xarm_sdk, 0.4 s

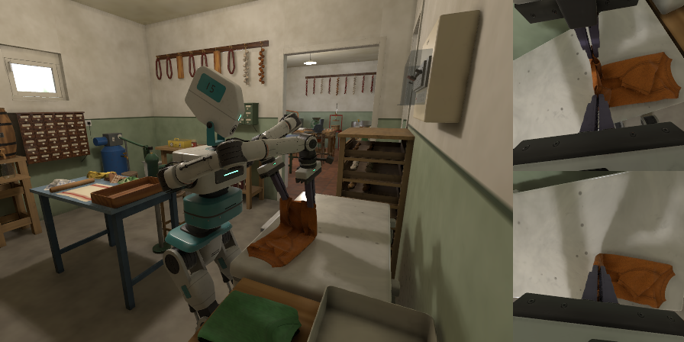R 495 78 1009, 5 18 -98, -10 -98 -18, 5. L 369 92 1013, 42 12 -90, -10 -98 -18, 4. Base. Camera 824 -854 1388, -52 82 -24, 85 53 -1
right.set_servo_cartesian([494.5, 78.0, 1009.2, -169.5, -1.7, -6.4])
right.set_gripper_position(36)
left.set_servo_cartesian([369.0, 92.0, 1012.7, -168.5, -23.4, -10.7])
left.set_gripper_position(25)
base.move(0.0, 0.0, 0.0)

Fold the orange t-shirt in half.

right.set_servo_cartesian([491.6, 50.4, 1011.2, -167.0, -1.8, -6.5])
right.set_gripper_position(46)
left.set_servo_cartesian([366.3, 64.8, 1014.7, -165.9, -23.3, -11.2])
left.set_gripper_position(40)
